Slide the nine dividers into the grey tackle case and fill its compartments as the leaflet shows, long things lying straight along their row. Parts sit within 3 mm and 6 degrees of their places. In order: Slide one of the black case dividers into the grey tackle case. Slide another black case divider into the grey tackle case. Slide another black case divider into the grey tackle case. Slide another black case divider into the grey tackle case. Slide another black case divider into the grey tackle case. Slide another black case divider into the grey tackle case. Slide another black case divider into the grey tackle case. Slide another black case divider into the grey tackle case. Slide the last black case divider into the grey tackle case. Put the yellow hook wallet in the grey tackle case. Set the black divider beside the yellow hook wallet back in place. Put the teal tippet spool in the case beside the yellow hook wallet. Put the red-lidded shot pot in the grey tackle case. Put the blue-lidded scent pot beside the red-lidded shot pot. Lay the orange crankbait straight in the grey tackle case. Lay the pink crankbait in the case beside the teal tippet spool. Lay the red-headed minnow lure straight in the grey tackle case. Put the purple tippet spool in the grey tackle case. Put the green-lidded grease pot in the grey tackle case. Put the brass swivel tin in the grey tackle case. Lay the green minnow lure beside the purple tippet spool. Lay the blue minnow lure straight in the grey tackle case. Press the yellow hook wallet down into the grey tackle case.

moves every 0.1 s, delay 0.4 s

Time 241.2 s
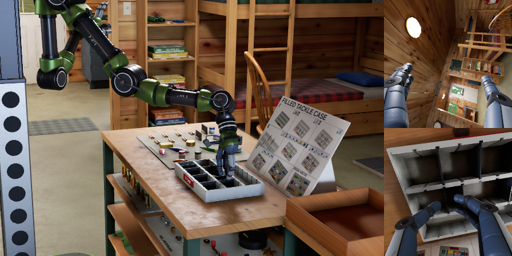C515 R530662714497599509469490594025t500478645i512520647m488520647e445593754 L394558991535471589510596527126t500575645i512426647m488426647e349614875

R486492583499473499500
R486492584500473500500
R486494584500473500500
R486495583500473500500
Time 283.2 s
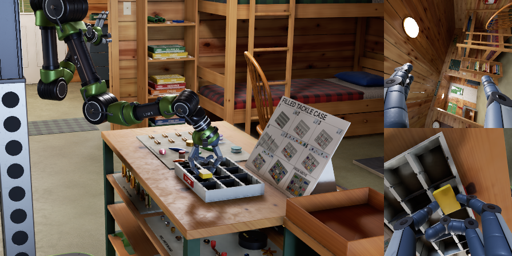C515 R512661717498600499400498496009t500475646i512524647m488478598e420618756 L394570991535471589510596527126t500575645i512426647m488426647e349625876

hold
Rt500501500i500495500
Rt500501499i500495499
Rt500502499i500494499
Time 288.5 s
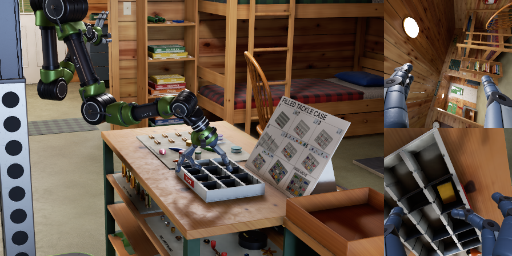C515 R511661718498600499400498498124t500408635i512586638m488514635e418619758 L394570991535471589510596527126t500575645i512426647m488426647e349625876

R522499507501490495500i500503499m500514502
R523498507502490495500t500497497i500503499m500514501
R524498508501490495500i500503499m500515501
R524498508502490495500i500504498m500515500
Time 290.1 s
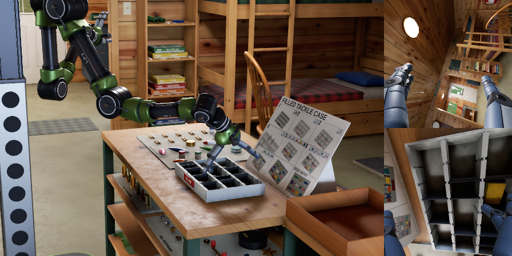C515 R534661725513599505407514465126t500396626i512602630m488570641e433612753 L394570991535471589510596527126t500575645i512426647m488426647e349625876

Rm500505499
Rm500505499
Rm500504499
Rm500504499
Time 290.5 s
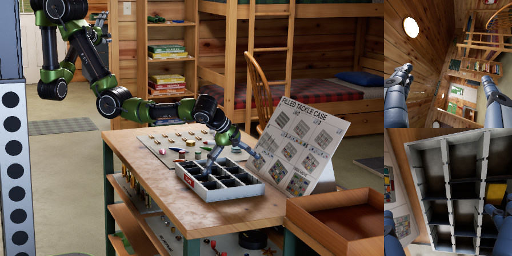C515 R534662725513599505407514465126t500396626i512602629m488576641e433612753 L394570991535471589510596527126t500575645i512426647m488426647e349625876

Rm500504499
Rm500504499
Rm500504499
Rm500504498
Rm500505498
hold
Rm500504498
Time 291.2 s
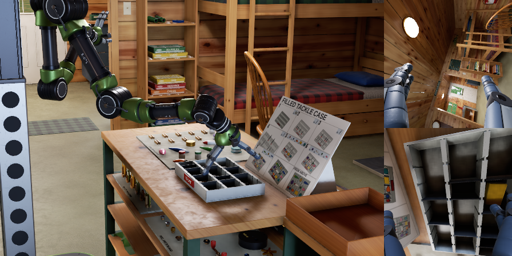C515 R534662725513599505407514465126t500396626i512602629m488586638e433612753 L394570991535471589510596527126t500575645i512426647m488426647e349625876

Rm500504498
Rm500504498
Rm500504498
Rm500504498
Rm500504497
Rm500504497
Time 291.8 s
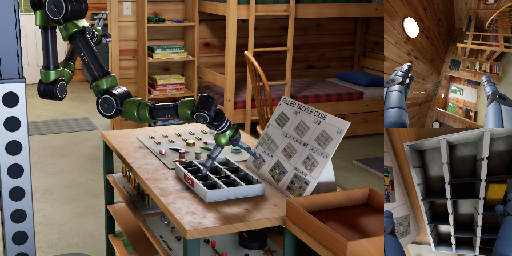C515 R534662725513599505407514465126t500396626i512602629m488594635e433612753 L394570991535471589510596527126t500575645i512426647m488426647e349625876

Rm500504497
hold
hold
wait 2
R499502501
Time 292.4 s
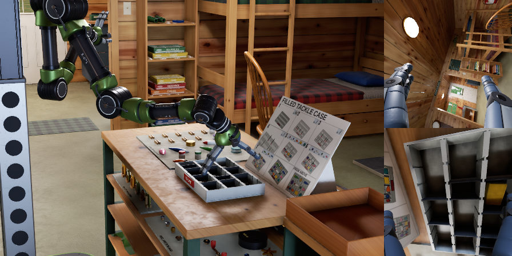C515 R534662725513599505407514465126t500396626i512602629m488602629e433612753 L394570991535471589510596527126t500575645i512426647m488426647e349625876

R499506501
R499511501
R499514501
R499514501
R499513501
R499510501
R500507501500499499500
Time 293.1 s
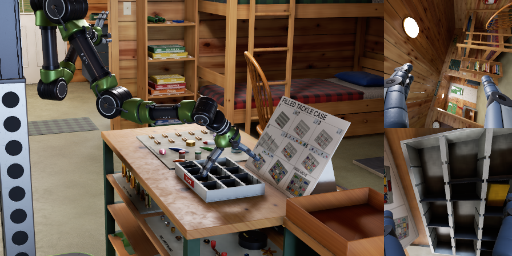C515 R534664725513599505407514465126t500396626i512602629m488602629e433612753 L394570991535471589510596527126t500575645i512426647m488426647e349625876

R499505500
R499504500
R499503500500500500500
R499502500
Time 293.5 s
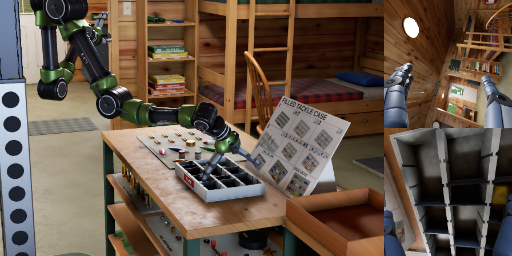C515 R534668725513599505407514465126t500396626i512602629m488602629e433612753 L394570991535471589510596527126t500575645i512426647m488426647e349625876

R499501500
hold
Ri500499501m500499501
Rm500498501
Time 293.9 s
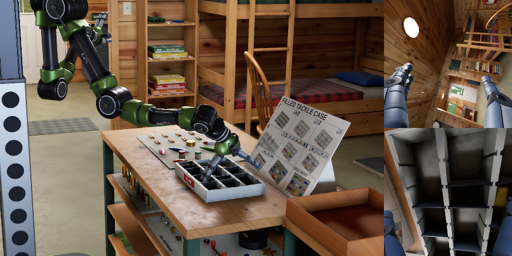C515 R534670726513599505408514464126t500396626i512602629m488602629e433612753 L394570991535471589510596527126t500575645i512426647m488426647e349625876

Ri500498502m500498502
Rm500498502
hold
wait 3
R499500501500499499500
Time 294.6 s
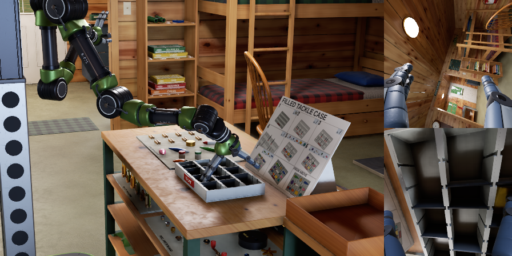C515 R534670725512599505408513464126t500396626i512602630m488602630e433612753 L394570991535471589510596527126t500575645i512426647m488426647e349625876

R499500502500497499500
R499500503500496499500
R499500504501495499500
R499500504501495499500
R499500503501495499500
R499500503500495499500
R499500503500495499500
